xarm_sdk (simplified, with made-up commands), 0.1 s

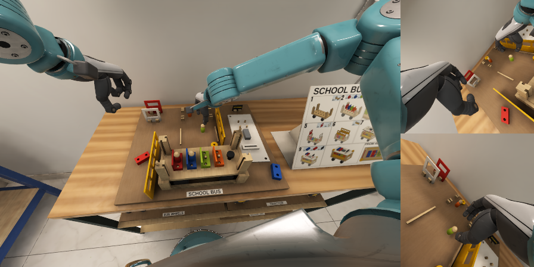R 526 -141 121, 4 0 -100, 100 -1 4, 44, tips 15 17 124, 24 76 126, 7 76 126. L 498 97 253, 0 1 -100, -91 41 1, 18, tips 17 -24 106, 17 -70 108, 6 -43 74. Base. Head -16 50. Camera 152 -22 484, 62 -18 -77, -28 -96 0
right.set_servo_cartesian([525.9, -141.5, 120.6, 177.4, 0.1, 89.3])
right.set_gripper_position(389)
right.move_thumb(14.9, 17.2, 124.4)
right.move_index(24.1, 76.1, 125.5)
right.move_middle(6.8, 76.1, 125.8)
left.set_servo_cartesian([498.3, 96.9, 253.4, 179.7, 0.2, -114.4])
left.set_gripper_position(159)
left.move_thumb(16.7, -23.6, 106.5)
left.move_index(17.0, -69.7, 107.5)
left.move_middle(6.3, -43.5, 73.8)
base.move(0.0, 0.0, 0.0)
head.move(-16.4, 50.0)

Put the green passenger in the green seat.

right.set_servo_cartesian([534.2, -144.8, 95.6, 177.3, -0.4, 90.6])
right.set_gripper_position(390)
right.move_thumb(15.0, 17.0, 124.4)
left.set_servo_cartesian([498.2, 97.2, 253.4, 179.7, 0.2, -114.4])
left.move_thumb(16.4, -23.9, 106.6)
left.move_index(16.8, -69.6, 107.5)
left.move_middle(6.3, -43.5, 73.9)
head.move(-16.2, 49.9)
